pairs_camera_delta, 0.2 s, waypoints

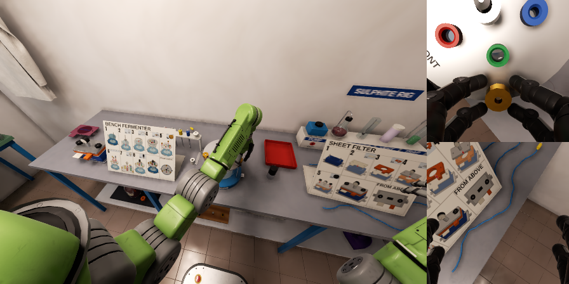R 680 198 439, 53 42 73, 39 65 -65, 126, tips 18 -74 147, 18 74 147, -18 74 147, -18 -74 147. L 126 84 709, 0 71 71, 71 -50 50, 23, tips 19 20 147, 18 -19 146, -18 -20 147, -18 20 146. Base. Camera 1570, 0 -71 -70

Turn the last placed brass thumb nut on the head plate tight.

R: position x=+0 y=+0 z=+0 rotation rx=+0.0 ry=+0.0 rz=+0.0 thumb thumb_x=+0 thumb_y=+0 thumb_z=+0 index index_x=+0 index_y=+0 index_z=+0 middle middle_x=+0 middle_y=+0 middle_z=+0 ring ring_x=+0 ring_y=+0 ring_z=+0 | L: position x=-1 y=+0 z=+0 rotation rx=-0.1 ry=-21.4 rz=-21.1 grip=+1 thumb thumb_x=+0 thumb_y=-1 thumb_z=+0 index index_x=+0 index_y=+0 index_z=+0 middle middle_x=+0 middle_y=+0 middle_z=+0 ring ring_x=+0 ring_y=+0 ring_z=+1 | base forward=+0 left=+0 turn_left=+0.0
